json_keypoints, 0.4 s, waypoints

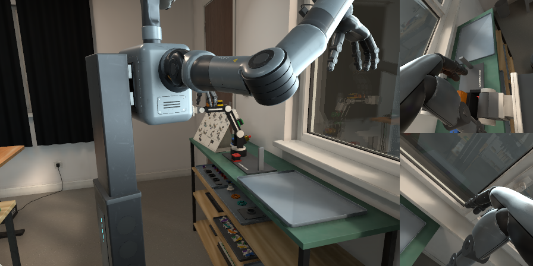R 456 -439 522, 0 0 -100, 98 -18 0, 96, tips 17 -13 122, 29 106 123, 6 107 125, -18 107 121. L 528 450 337, -1 1 -100, -21 98 2, 96, tips 17 13 122, 29 -106 124, 6 -107 125, -17 -98 123. Base. Camera -319 -931 515, 49 84 -21, 86 -51 -2
{"right": {"points": [455.3, -439.4, 641.7, 398.7, -428.8, 521.5, 512.8, -449.5, 521.9], "thumb": [16.9, -12.7, 121.9], "index": [29.1, 106.0, 123.5], "middle": [5.6, 107.0, 124.6], "ring": [-18.0, 106.8, 121.1]}, "left": {"points": [529.0, 448.4, 457.1, 515.4, 506.7, 338.0, 539.8, 393.3, 336.2], "thumb": [17.0, 12.6, 122.0], "index": [29.0, -105.8, 123.5], "middle": [5.6, -106.9, 124.7], "ring": [-17.1, -97.9, 123.5]}, "base": [0.0, 0.0, 0.000]}

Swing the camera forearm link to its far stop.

{"right": {"points": [455.2, -441.8, 640.6, 398.6, -431.1, 520.4, 512.8, -451.8, 520.8], "thumb": [16.8, -12.7, 121.9], "index": [29.1, 105.9, 123.5]}, "left": {"points": [530.7, 446.3, 546.4, 516.9, 504.4, 427.2, 541.7, 391.1, 425.6], "thumb": [17.1, 12.7, 122.1], "index": [28.6, -106.0, 123.9], "middle": [5.6, -107.0, 124.7], "ring": [-18.2, -107.2, 120.8]}, "base": [0.0, 0.0, -0.001]}
